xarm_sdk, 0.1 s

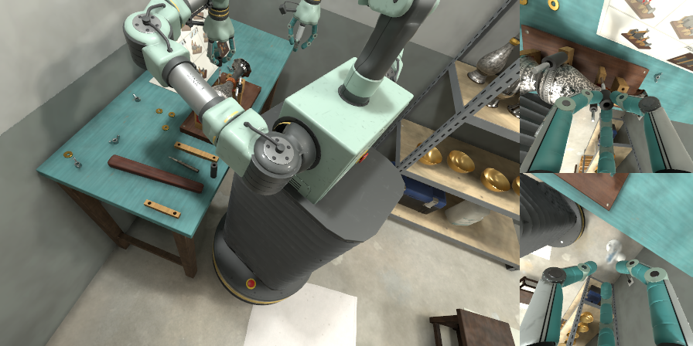R 382 -340 1030, 0 0 -100, 42 -91 0, 33, tips 0 -25 146, 22 12 146, -22 12 146. L 505 -65 994, 4 -11 -99, 96 -28 6, 14, tips 0 15 146, 13 -7 146, -14 -8 146. Base. Camera -83 478 1522, 27 -50 -83, -71 -68 18
right.set_servo_cartesian([382.4, -340.0, 1030.1, -180.0, 0.1, 25.0])
right.set_gripper_position(200)
right.move_thumb(0.0, -24.6, 146.3)
right.move_index(21.6, 12.2, 146.5)
right.move_middle(-21.6, 12.3, 146.4)
left.set_servo_cartesian([504.5, -65.2, 993.8, 176.3, 5.3, 73.4])
left.set_gripper_position(86)
left.move_thumb(0.0, 14.7, 146.0)
left.move_index(12.8, -7.3, 146.0)
left.move_middle(-14.1, -7.7, 146.4)
base.move(0.0, 0.0, 0.0)

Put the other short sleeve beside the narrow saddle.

right.set_servo_cartesian([382.8, -339.2, 1030.2, -180.0, 0.1, 25.0])
right.set_gripper_position(202)
right.move_thumb(0.0, -25.4, 146.6)
right.move_index(22.1, 12.0, 146.6)
right.move_middle(-21.6, 12.2, 146.5)
left.set_servo_cartesian([501.9, -70.1, 989.2, 176.4, 5.6, 72.2])
left.set_gripper_position(0)
left.move_thumb(0.0, 1.7, 139.7)
left.move_index(-3.0, -0.2, 136.9)
left.move_middle(3.2, 3.0, 135.4)
base.move(-0.1, 0.1, 0.0)
